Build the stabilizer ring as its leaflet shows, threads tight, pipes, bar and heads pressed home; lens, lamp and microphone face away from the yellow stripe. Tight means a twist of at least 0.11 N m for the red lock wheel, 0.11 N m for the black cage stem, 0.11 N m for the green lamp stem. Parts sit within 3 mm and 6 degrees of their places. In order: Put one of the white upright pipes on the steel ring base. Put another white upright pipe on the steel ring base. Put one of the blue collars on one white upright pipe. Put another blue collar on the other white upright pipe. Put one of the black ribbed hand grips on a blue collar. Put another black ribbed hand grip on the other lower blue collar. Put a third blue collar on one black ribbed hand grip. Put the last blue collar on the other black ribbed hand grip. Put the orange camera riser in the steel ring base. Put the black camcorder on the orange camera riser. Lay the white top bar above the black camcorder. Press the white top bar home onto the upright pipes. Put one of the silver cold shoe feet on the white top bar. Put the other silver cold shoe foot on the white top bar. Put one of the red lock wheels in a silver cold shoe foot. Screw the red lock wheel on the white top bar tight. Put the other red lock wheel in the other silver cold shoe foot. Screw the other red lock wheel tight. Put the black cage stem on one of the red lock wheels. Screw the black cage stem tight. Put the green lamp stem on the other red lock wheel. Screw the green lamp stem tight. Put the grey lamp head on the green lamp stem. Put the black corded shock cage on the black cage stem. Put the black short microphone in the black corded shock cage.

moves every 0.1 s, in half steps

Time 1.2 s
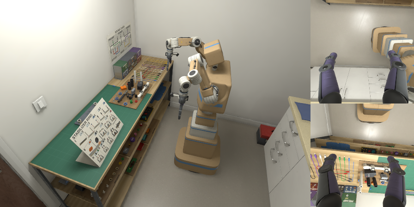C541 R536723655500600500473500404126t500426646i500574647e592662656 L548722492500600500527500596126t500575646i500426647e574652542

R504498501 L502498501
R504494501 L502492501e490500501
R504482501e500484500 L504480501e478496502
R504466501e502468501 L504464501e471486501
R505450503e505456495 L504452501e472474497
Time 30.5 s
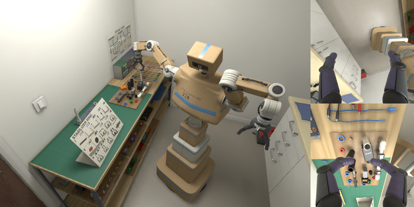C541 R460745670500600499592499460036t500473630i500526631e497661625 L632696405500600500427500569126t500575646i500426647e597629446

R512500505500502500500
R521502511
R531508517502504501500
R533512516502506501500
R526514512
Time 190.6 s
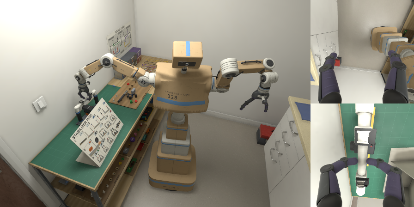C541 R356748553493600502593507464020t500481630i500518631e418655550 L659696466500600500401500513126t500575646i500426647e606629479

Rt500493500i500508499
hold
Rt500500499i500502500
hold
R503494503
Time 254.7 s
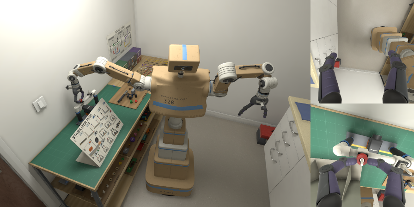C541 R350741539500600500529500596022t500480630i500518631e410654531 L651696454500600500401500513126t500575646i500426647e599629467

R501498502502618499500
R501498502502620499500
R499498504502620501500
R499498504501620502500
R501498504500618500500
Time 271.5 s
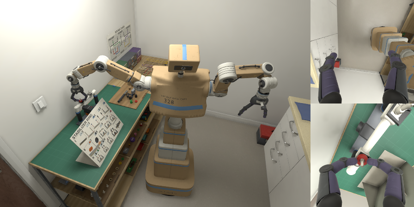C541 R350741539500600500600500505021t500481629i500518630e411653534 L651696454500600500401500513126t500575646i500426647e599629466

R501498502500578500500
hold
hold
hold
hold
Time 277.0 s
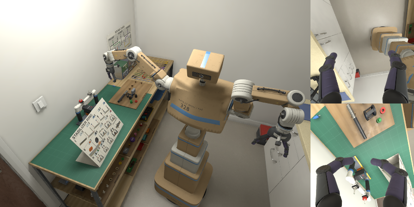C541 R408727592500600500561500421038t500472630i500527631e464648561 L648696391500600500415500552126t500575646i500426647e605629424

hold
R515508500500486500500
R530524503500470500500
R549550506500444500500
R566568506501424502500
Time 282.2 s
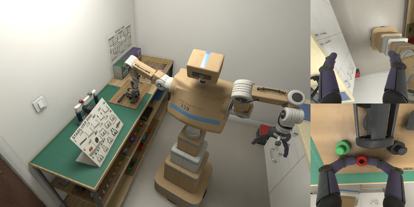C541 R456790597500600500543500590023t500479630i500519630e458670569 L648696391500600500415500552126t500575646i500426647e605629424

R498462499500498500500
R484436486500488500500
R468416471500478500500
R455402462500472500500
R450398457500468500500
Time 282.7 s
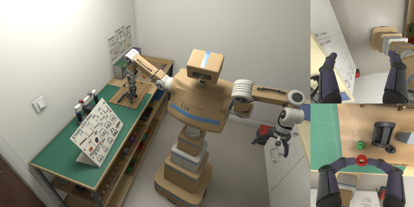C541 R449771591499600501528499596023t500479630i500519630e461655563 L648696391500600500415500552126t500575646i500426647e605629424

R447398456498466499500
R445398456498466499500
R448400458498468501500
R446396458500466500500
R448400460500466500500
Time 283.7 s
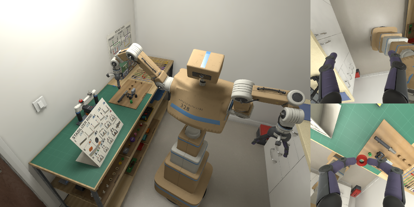C541 R425728572500600501478499598023t500479630i500518631e468633537 L648696391500600500415500552126t500575646i500426647e605629425

R494478491e487512481
R499488498498498501500
hold
hold
hold
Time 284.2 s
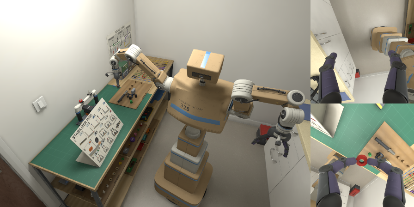C541 R424726571500600500476500597023t500479630i500518631e466635534 L648696391500600500415500552126t500575646i500426647e605629425

B502499498
B509495493
B519489487
B528483480
B535478474
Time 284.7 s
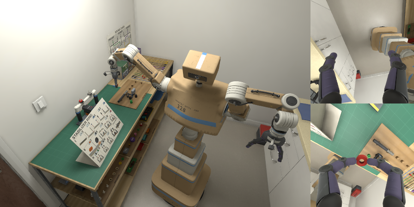C541 R419726573500600500480500598023t500479630i500518631e461635534 L635696384500600500417500556126t500575646i500426647e596629420

B541474468
B545472466
B545471466
B543473468
B539475471
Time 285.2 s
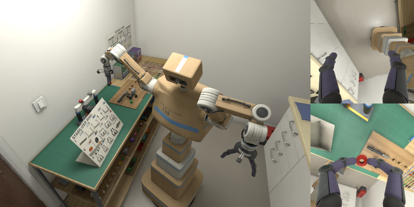C541 R404726580500600500492500600023t500479630i500518631e442635537 L596696367500600500424500565126t500575646i500426647e563629408

B533480476
B525485481
B516491488
hold
hold
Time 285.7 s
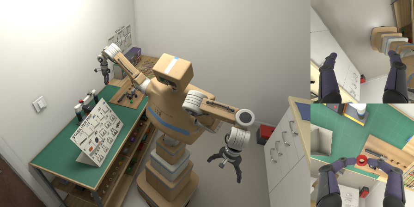C541 R399726583500600500497500600023t500479630i500518631e433634539 L581696362500600500427500569126t500575646i500426647e546629403

hold
hold
hold
R481498490500488500500
R462498481500472500500
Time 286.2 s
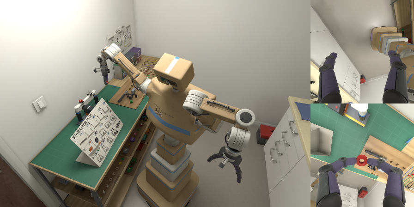C541 R397726583500600500494500600023t500479630i500518631e433635539 L581696362500600500427500569126t500575646i500426647e546629403

R431500464498448499500
R405502452498430499500
R388502444498420499500
R386502443498418499500
R394502449498424499500
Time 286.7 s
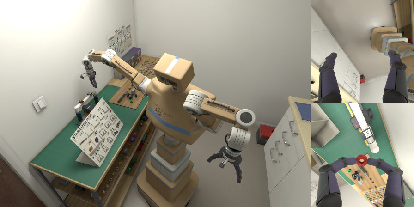C541 R370727570504600499434503575023t500479630i500518631e424646542 L581696362500600500427500569126t500575646i500426647e546629403

R412504457499436498500
R445510473500460500500
R479516489499482502500
R498512499
hold
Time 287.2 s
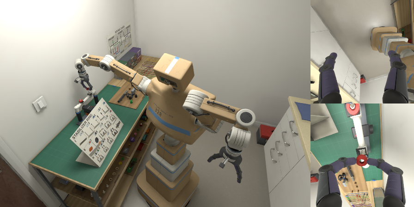C541 R360731565504600500418504556023t500479630i500518631e418659547 L581696362500600500427500568126t500575646i500426647e546629403

hold
R504496499
hold
hold
hold
R504506501501500502500
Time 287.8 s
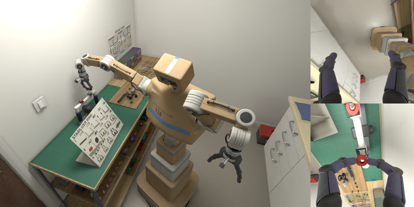C541 R360731565504600500418503557023t500479630i500518631e418659547 L581696362500600500427500569126t500575646i500426647e546629403

R504516501
R504518501501500502500
R504514501
R504512501
R504514501
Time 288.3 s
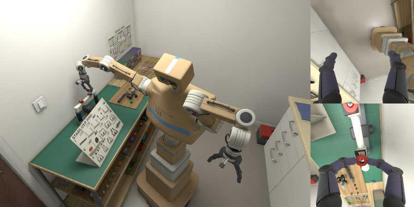C541 R360735565503600500418502557023t500479630i500518631e417660546 L581696362500600500427500569126t500575646i500426647e546629403

R504518501
R504520501
R504518499
R504512499
R504506499
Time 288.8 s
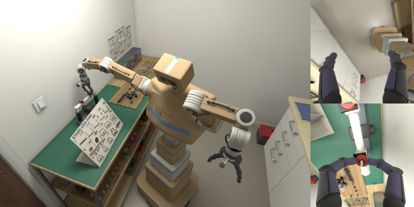C541 R360741565503600500418502557023t500479630i500518631e416662545 L581696362500600500427500569126t500575646i500426647e546629403

hold
hold
hold
hold
R499496498e497512505
R499496498499500502500e496528516
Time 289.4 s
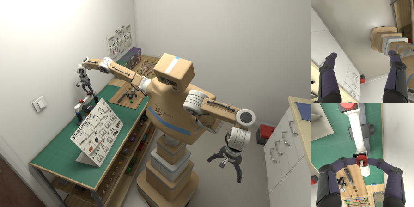C541 R360741565503600500417502556023t500479630i500518630e416663545 L581696362500600500427500569126t500575646i500426647e546629403

R502496499e496538524
R507496502500500500500e496538524
R509496504e499526519
Re498514509
R508496500500500500500
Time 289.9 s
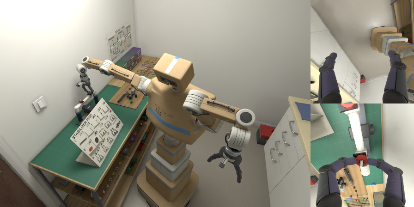C541 R360741565502600500417502556023t500479630i500518631e415670550 L581696362500600500427500569126t500575646i500426647e546629403

hold
hold
hold
R504496501500508500500
R504496501500548500500t500505498i500491496
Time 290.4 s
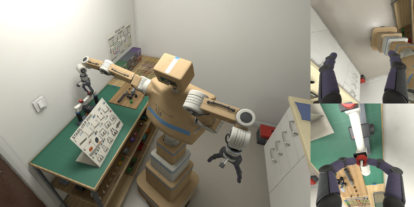C541 R361741565503600500419502558023t500479630i500518631e415669550 L581696362500600500427500568126t500575646i500426647e546629403

R504496499500594500500t500506497i500491495
R504496499501620502500i500490495
R504496499501624502500
R504494499502620501500t500506498
R504494499502622499500
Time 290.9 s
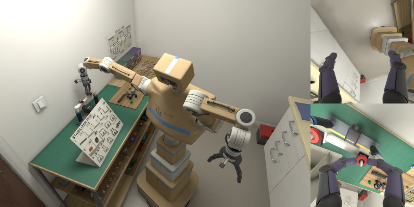C541 R361741565502600498491502600022t500479630i500518630e416662546 L581696362500600500427500569126t500575646i500426647e546629403

R504496499502624499500
R504496499502624501500
R504494499502622501500
R504494499502622501500
R502494499502622499500
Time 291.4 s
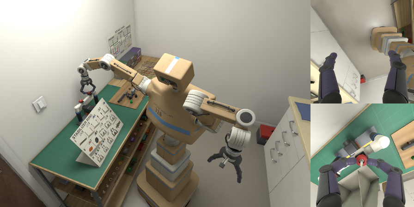C541 R361741565499600498590501544022t500479630i500518630e419655544 L581696362500600500427500569126t500575646i500426647e546629403

R502494499502622499500
R502494499500622500500
R502494499500622500500
R502494499502624499500
R502494499502624499500
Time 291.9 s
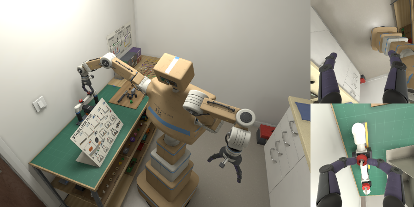C541 R361741565499600500580501440022t500480630i500518631e421653546 L581696362500600500427500569126t500575646i500426647e546629403

R502494499500624500500
R502494501499622498500
R502494501499624498500
R502496501500624500500
R502494501500620500500
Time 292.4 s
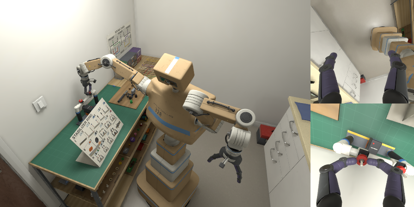C541 R361740565500600500482500402021t500480630i500518631e420656548 L581696362500600500427500569126t500575646i500426647e546629403

R504494501499614498500
R504496501499574498500
R504496501500530500500
hold
hold
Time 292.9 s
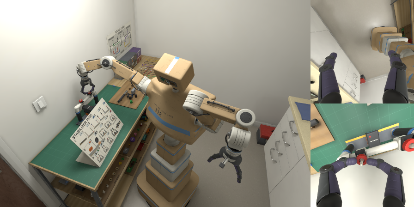C541 R361740565500600500433500425021t500480630i500517630e419658549 L581696362500600500427500568126t500575646i500426647e546629403

Ri500492496
Rt500502499i500497499
Rt500499500i500501500
Rt500496500i500503500
Rt500495500i500505500
hold
Rt500499500
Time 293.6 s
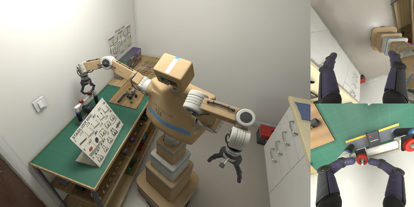C541 R361740565500600500434500425028t500476630i500521631e419659549 L581696362500600500427500569126t500575646i500426647e546629403

hold
R504496499500494500500i500501500
R504496499500456500500
R504498501500416500500
R504496501500396500500
